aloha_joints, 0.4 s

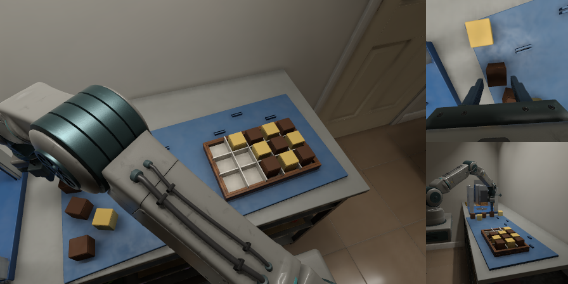R joints -38 56 6 68 -7 57 54, 550 424 89, 0 -1 -100, -15 -99 1, 54. Torso joints 536. Base. Camera 130 134 696, 54 -18 -82, -31 -95 1
[-0.659, 0.971, 0.109, 1.178, -0.119, 1.001, 0.938, 0.49, 0.536, 0.000, 0.000, 0.000]

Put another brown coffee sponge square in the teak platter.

[-0.660, 1.005, 0.104, 1.177, -0.119, 0.967, 0.941, 0.47, 0.536, 0.000, 0.000, 0.000]
